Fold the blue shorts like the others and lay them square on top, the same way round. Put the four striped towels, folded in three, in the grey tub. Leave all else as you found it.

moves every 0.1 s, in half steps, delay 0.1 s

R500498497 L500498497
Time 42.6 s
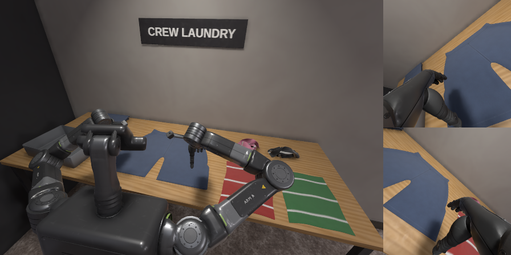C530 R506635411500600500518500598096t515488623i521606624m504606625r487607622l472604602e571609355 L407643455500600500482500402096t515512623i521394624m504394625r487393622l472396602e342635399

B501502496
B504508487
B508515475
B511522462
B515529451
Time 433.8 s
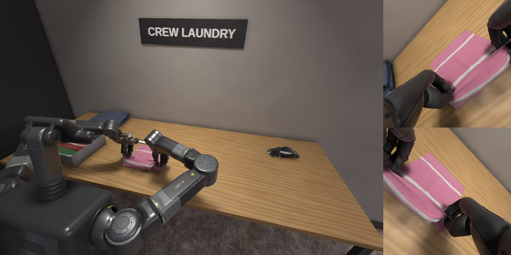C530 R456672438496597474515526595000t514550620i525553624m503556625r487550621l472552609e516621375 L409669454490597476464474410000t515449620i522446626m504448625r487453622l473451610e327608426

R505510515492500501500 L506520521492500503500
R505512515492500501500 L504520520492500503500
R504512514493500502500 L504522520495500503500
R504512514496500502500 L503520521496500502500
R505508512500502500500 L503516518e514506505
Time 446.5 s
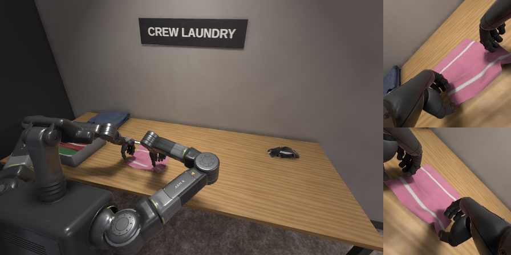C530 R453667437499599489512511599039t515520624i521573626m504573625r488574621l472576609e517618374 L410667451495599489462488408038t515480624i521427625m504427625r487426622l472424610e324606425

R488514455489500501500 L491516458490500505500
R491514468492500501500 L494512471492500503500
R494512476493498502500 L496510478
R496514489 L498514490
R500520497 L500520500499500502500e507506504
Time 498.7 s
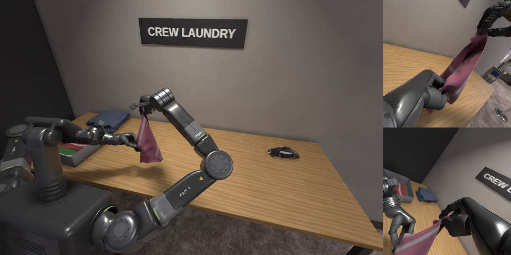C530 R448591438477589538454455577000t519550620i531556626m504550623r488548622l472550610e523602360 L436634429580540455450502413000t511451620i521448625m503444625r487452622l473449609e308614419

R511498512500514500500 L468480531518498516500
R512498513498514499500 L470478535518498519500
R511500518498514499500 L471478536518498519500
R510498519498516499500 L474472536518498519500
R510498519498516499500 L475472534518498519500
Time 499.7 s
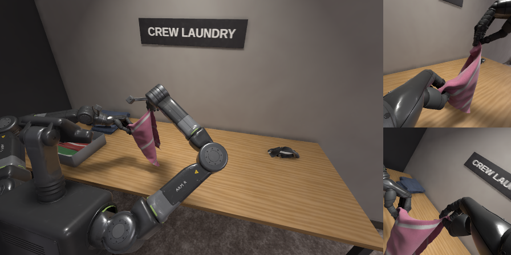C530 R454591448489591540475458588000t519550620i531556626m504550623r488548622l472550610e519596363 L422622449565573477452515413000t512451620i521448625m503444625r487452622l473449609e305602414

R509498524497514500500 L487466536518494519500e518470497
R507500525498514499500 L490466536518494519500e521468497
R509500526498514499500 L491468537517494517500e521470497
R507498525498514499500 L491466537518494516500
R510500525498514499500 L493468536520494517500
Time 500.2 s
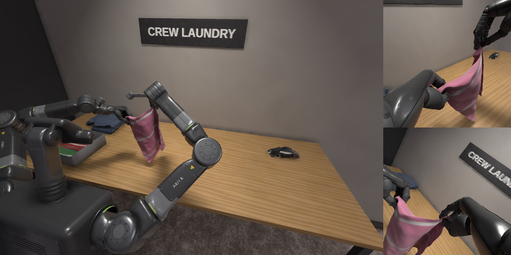C530 R457591455494592539486461591000t519550620i531556626m504550623r488548622l472550610e515594366 L419615461553585492454521414000t512451620i521448625m503444625r487452622l473449609e310594413

R507500525497514500500 L495464536518494519500
R509500526497514500500 L497464537518492519500
R507502525498512499500 L499464534517492517500
R507502525500510500500 L501464533517492517500
R500498497500500500500 L500498497500500500500
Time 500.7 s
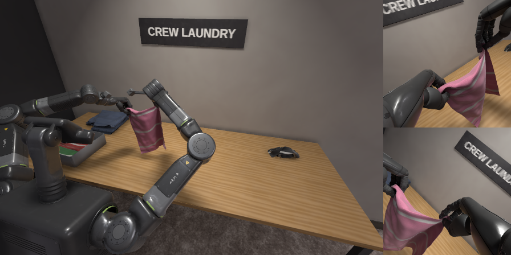C530 R459592463499593537497463593000t519550620i531556626m504550623r488548622l472550610e510592370 L418607470540591507455527415000t512450620i521448625m503444625r487452622l473449609e317588413

hold
hold
hold
hold
hold
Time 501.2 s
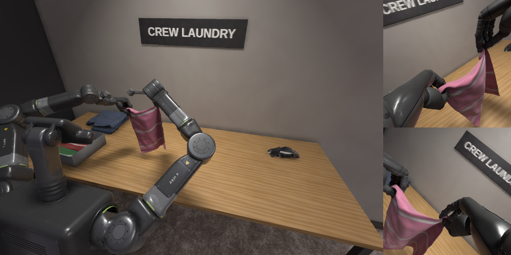C530 R459592462499593537496463593000t519550620i531556626m504550623r488548622l472550610e510592370 L418608470540591507455527415000t512450620i521448625m503444625r487452622l473449609e317588413

hold
hold
hold
hold
hold
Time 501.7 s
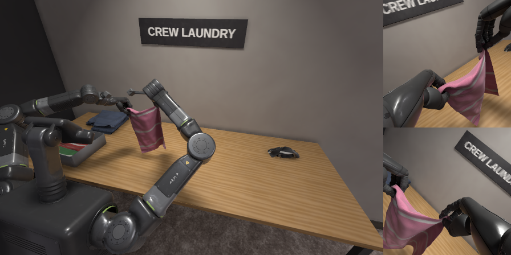C530 R459592462499593537496463593000t519550620i531556626m504550623r488548622l472550610e510592370 L418608470540591507455527415000t512450620i521448625m503444625r487452622l473449609e317588413

hold
hold
hold
hold
hold
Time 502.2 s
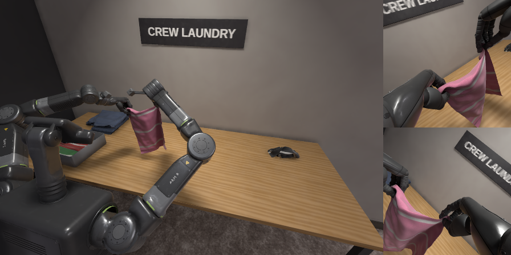C530 R459592462499593537496463593000t519550620i531556626m504550623r488548622l472550610e510592370 L418608470540591507455527415000t512450620i521448625m503444625r487452622l473449609e317588413

hold
hold
hold
hold
hold
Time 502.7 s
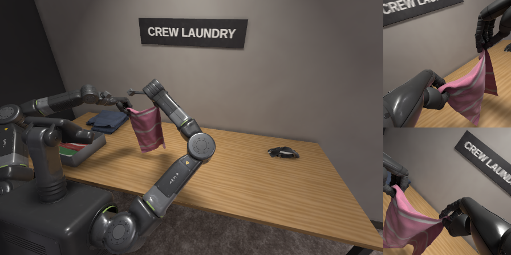C530 R459592462499593537496463593000t519550620i531556626m504550623r488548622l472550610e510592370 L418608470540591507455527415000t512450620i521448625m503444625r487452622l473449609e317588413

hold
hold
hold
hold
hold
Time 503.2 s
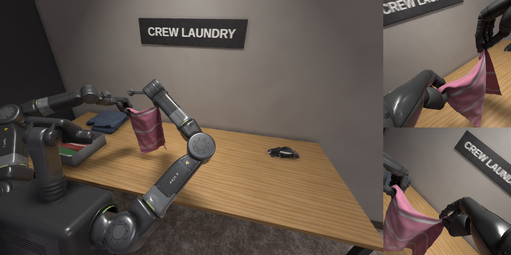C530 R459592462499593537496463593000t519550620i531556626m504550623r488548622l472550610e510592370 L418608470540591507455527415000t512450620i521448625m503444625r487452622l473449609e317588413

hold
hold
hold
hold
hold
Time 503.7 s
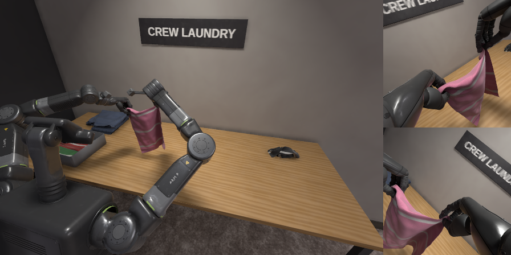C530 R459592462499593537496463593000t519550620i531556626m504550623r488548622l472550610e510592370 L418608470540591507455527415000t512450620i521448625m503444625r487452622l473449609e317588413

hold
hold
hold
hold
hold
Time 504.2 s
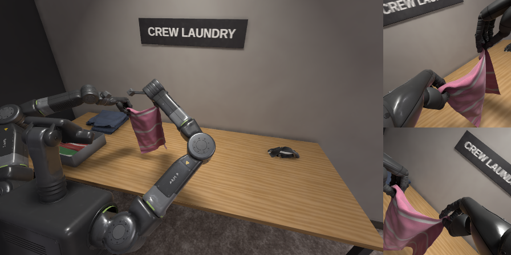C530 R459592462499593537496463593000t519550620i531556626m504550623r488548622l472550610e510592370 L418608470540591507455527415000t512450620i521448625m503444625r487452622l473449609e317588413

hold
hold
hold
hold
hold
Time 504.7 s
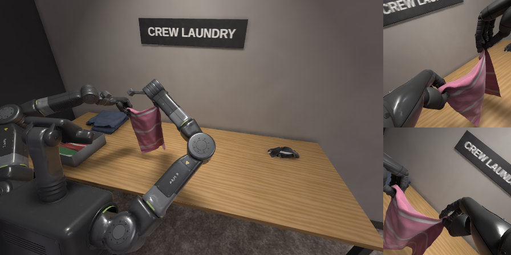C530 R459592462499593537496463593000t519550620i531556626m504550623r488548622l472550610e510592370 L418608470540591507455527415000t512450620i521448625m503444625r487452622l473449609e317588413

hold
hold
hold
hold
R502498501 L502494501503498503500
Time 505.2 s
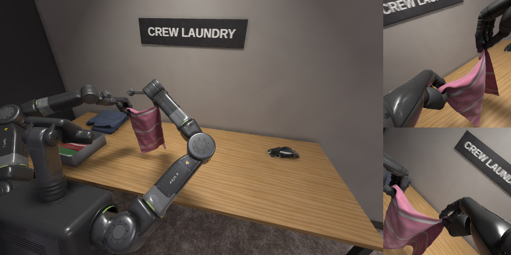C530 R459592462499593537496463593000t519550620i531556626m504550623r488548622l472550610e510592370 L418608470540591507455527415000t512450620i521448625m503444625r487452622l473449609e317588413

R502500504500502500500 L500492506505498504500
R502502510500504500500 L501488511506496505500
R504502514500504500500 L501488517509496508500
R507504519500504500500 L503484524511494509500
R507506522502506501500 L505484528512494511500
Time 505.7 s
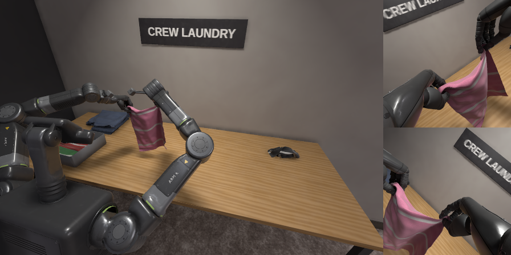C530 R460593465499593537498463593000t519550620i531556626m504550623r488548622l472550610e509592372 L418606474536592513456529415000t512450620i521448625m503444625r487452622l473449609e319586413

R507506525503506500500 L503484530512494511500
R506504527501506498500 L506486529512494511500
R506504529 L506488532512494508500
R508506531502504501500 L508490533510494506500
R509506532502504501500 L508494533508496507500e532494506
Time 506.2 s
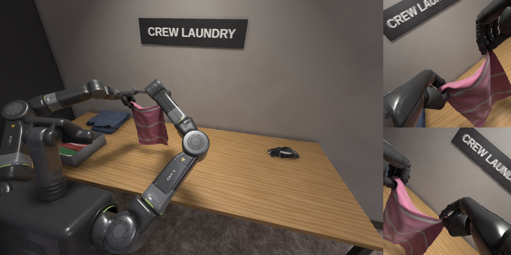C530 R462595472501593537502463593000t519550620i531556626m504550623r488548622l472550610e506593375 L419603483527593524457534416000t512450620i521448625m503444626r487452622l473449609e326583414

R509504532503504500500 L508492533508496507500
R508504531501504498500 L511492533509496505500
R509504532501504498500 L509494535509496505500
R509504535503504500500 L510494538507496504500
R509506535 L511494539507498504500
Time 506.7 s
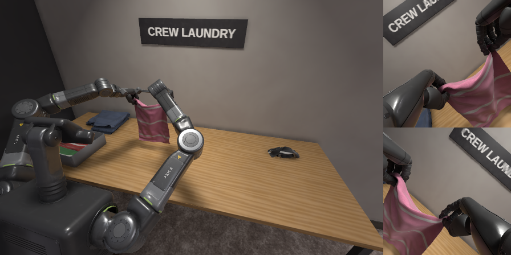C530 R464597482502592538505462592000t519550620i531556626m504550623r488548622l472550610e501594379 L421601493521593531458537417000t512450620i521448625m503444626r487452622l473449609e334583416

R509506535503502500500 L511494539506498502500
R510504538503502500500 L510494538506498502500
R508502533503502500500 L509496535506498502500
R506502527503502500500 L506496529e533506508
R505500518503502500500 L506498521
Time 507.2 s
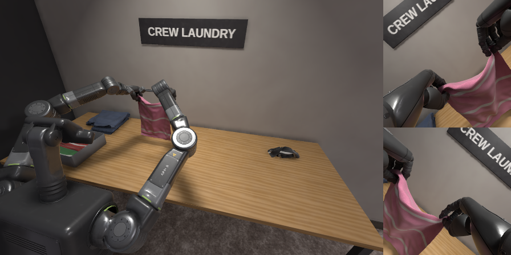C530 R467599491503592540507460592000t519550620i531556626m504550623r488548622l472550610e495596384 L424601503518592535459540418000t512450620i521448625m503444626r487452622l473449609e343585419

R505498512 L504496514
L503498505503500500500
R500498500
hold
hold
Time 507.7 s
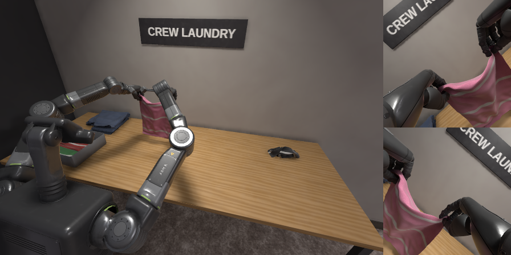C530 R467599494503591540508460591000t519550620i531556626m504550623r488548622l472550610e493596386 L425601506518591537459541419000t512450620i521448625m503444626r487452622l473449609e346586420

hold
hold
hold
hold
hold
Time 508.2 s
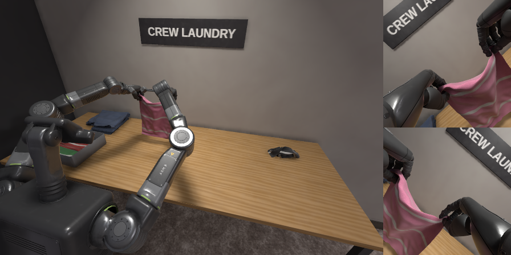C530 R468599494503591540508460591000t519550620i531556626m504550623r488548622l472550610e493596386 L425601506518591537459541419000t512450620i521448625m503444626r487452622l473449609e346586420

hold
hold
hold
hold
hold
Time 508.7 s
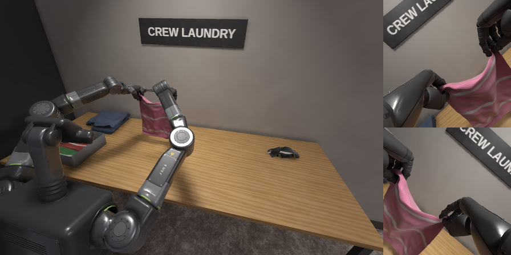C530 R468599494503591540508459591000t519550620i531556626m504550623r488548622l472550610e493596386 L425601506518591537459541419000t512450620i521448625m503444626r487452622l473449609e346586420

hold
hold
hold
hold
R500506497 L498502499
R501514498 L497508497499498502500
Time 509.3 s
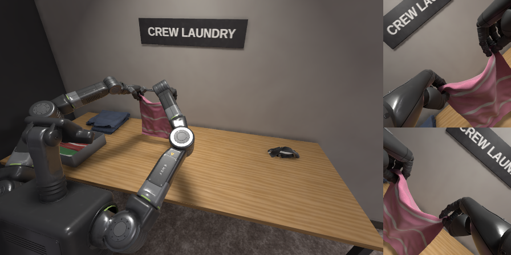C530 R468599494503591540508459591000t519550620i531556626m504550623r488548622l472550610e493596386 L425601506518591537459541419000t512450620i521448625m503444626r487452622l473449609e346586420

R503524500497502500500 L496516499
R503530500 L494520498497498500500
R501540498497502500500 L494528498496498502500
R503544497497502500500 L494532495496498502500
R501544490496502502500 L495536488496500502500
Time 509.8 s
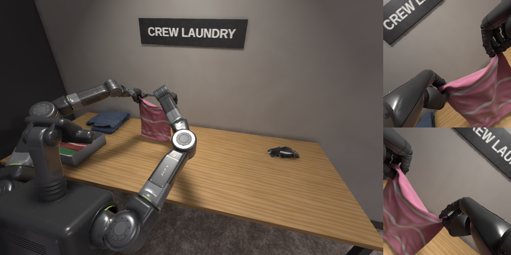C530 R468607495504592538509461592000t519550620i531556626m504550623r488548622l472550610e495599386 L423607506517592535460538417000t512450620i521448625m503444626r487452622l473449609e345587421

R497542482494500500500 L493534478496500502500
R491538471 L492534467e477496496
R490536462497500500500 L490534460497500503500
R490534457494500500500 L488534455496500502500
R489532458 L487530457495500503500
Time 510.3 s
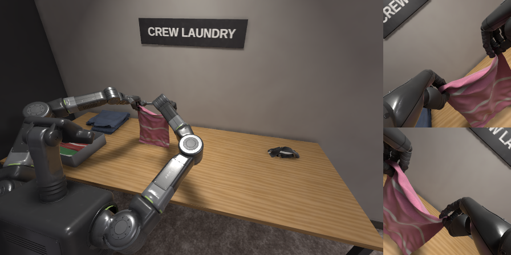C530 R467618488504593535510464593000t519550620i531556626m504550623r488548622l472550610e502603383 L421617500515594532459535416000t512450620i521448625m503444626r487452622l473449609e339587420

R487528460494500500500 L487528457495500503500
R490526460493500502500 L489526458495500503500
R489522458493500502500 L488524455495500503500e481494491
R488522455494500500500 L487524454495500503500e481494491
R487520454493500499500 L488522453495500503500e481496491
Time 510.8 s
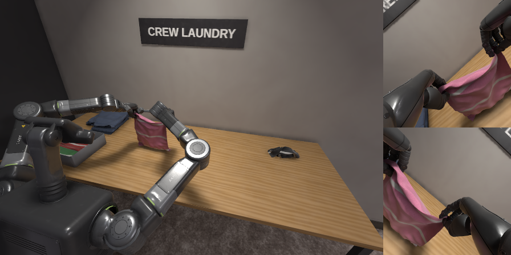C530 R464626478503595530510469595000t519550620i531556626m504550623r488548622l472550610e508606379 L418624489513595528459531414000t512450620i521448625m503444626r487452622l473449609e331587418

R487522454492500501500 L487522454495500503500e481500494
R486522456493500502500 L488522455493500502500e482498493
R488522455494500500500 L488524455493500502500
R490524457494500500500 L488526455495500503500
R489526458492500501500 L488526455495500503500
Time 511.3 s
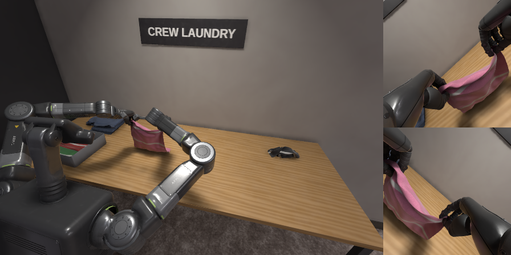C530 R461632466503597525510474596000t519550620i531556626m504550623r488548622l472550610e512607376 L415631477511597523458525413000t512450620i521448625m503444626r487452622l473449609e325586415

R487526460 L489526458495500503500
R487528460494500500500 L489528458495500503500
R490528460494500500500 L490530460495500503500
R489530458492500501500 L490530460495500503500e491502498
R490530460 L489530458495500503500e493500496
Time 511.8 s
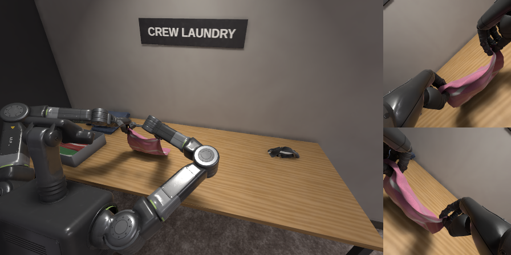C530 R458640456502598520510480597000t519550620i531556626m504550623r488548622l472550610e516609373 L412639466509598519457521412000t511450620i521448625m503444626r487452622l473449609e321587414

R489530461494500500500 L489530458495500503500e491502498
R489530461493500502500 L489532461495500503500e493504499
R489530461493500502500 L490532462493500502500
R490532462494500500500 L489532461493500502500
R490532462494500500500 L489532461495500503500
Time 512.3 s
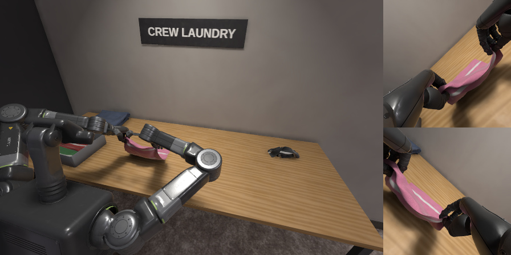C530 R455649446501599515510485598000t519550620i531556626m504550623r488548622l472550610e518611371 L409648456507599513457515411000t511450620i521448625m503444626r487452622l473449609e319587414

R489532464494498500500 L490532462496500505500
R489530464494498500500 L490534462496500502500
R489532464494500500500 L490536462496500502500
R491534465e503506497 L489536464496500502500e500506503
R491534465496500499500 L491536465496500502500
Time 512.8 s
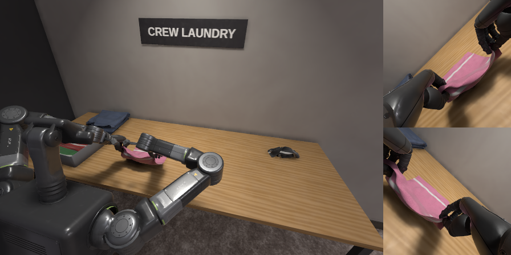C530 R452658437501599510510490599000t519550620i531556626m504550623r488548622l472550610e520614370 L406657447505599510457511410000t511450620i521448625m503444626r487452622l473449609e317590414

R492532467496500499500 L492534464496500502500
R491536465494500500500 L492538464495500503500
R491536465494500500500 L491538465
R489536467494500500500 L491536465496500502500
R491534468494500500500 L491534465495500503500
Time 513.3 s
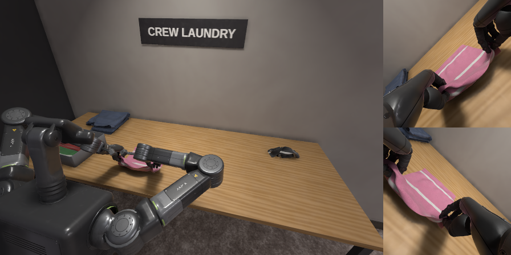C530 R450667428501600506510494599000t519550620i531556626m504550623r488548622l472550610e521617370 L404667438503600506457507410000t511450620i521448625m503444626r487452622l473449609e317593416

R492530469494500500500 L492532469e509504508
R494526473496500502500 L494526476497500503500e509504508
R495518482497500500500 L495518482496500502500
R496514486497500500500 L496514486496500502500
R497506492 L497506492
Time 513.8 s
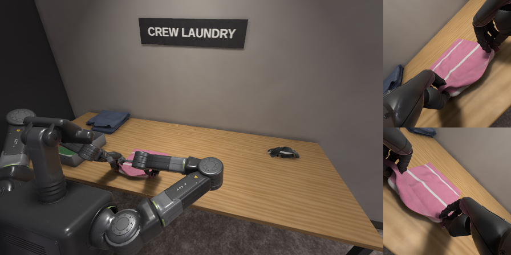C530 R448675422500600502510498599000t519550620i531556626m504550623r488548622l472550610e521620370 L402675431501600502457502410000t511450620i521448625m503444626r487452622l473449609e318595418

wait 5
R498498499
hold
L500498497
R500498500
hold
hold
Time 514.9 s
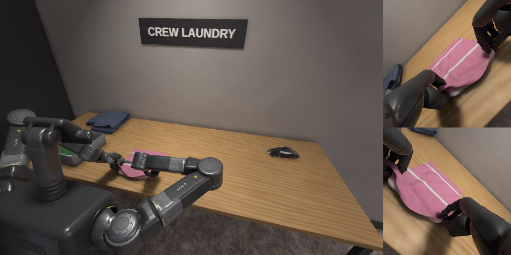C530 R448675421500600502510498599000t519550620i531556626m504550623r488548622l472550610e521621371 L402675431501600502457502410000t511450620i521448625m503444626r487452622l473449609e318596418

R498494499497500500500 L500494500499500502500
R500490500494500500500 L500488503496500502500
R500486503492500501500 L502482507492498503500
R500484506490500502500 L502480510490498505500
R501486508489500501500 L504484514489498506500
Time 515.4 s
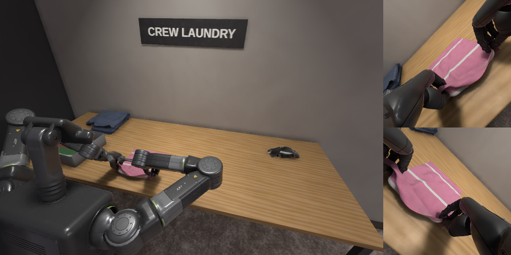C530 R448674422500600498510502599000t519550620i531556626m504550623r488548622l472550610e520620371 L402674431500600498457498410000t511450620i521448625m503444626r487452622l473449609e318594418

R504490511486500501500 L504488520486498507500
R504494517483500501500 L507492525486500507500
R504496522485500502500 L509494529488500505500l500501500e517496504
R506496524486500501500 L508498531488500505500e519498506
R506498524489500501500 L506498529488500505500
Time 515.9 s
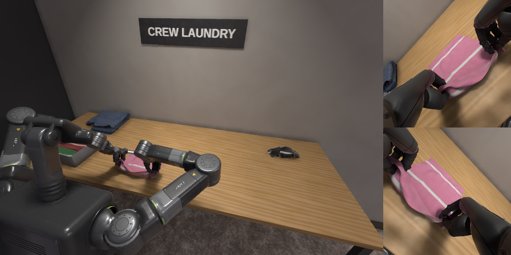C530 R448672425498599485510515598000t519550620i531556626m504550623r488548622l472550610e518618373 L403671437494599487458486410000t511450620i521448625m503444626r487452622l473449609e321592418

R504500522489500501500 L506500527489500506500
R506504521490500502500 L506504524490500505500
R507508519490500502500 L506510524490498505500
R505512518492500501500 L506516521492498503500
R502514515493500499500 L505518518495498503500
